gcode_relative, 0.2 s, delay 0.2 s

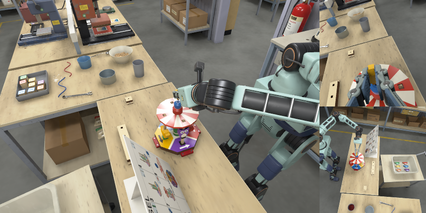R 487 -96 261, -1 -80 -60, -100 1 0, 11. Base. Camera 753 430 743, -24 -69 -68, -93 36 -3

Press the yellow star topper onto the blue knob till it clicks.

G91 G1 X0.8 Y2.1 Z-2.1 A-0.4 B-0.3 C0.5 S0.0
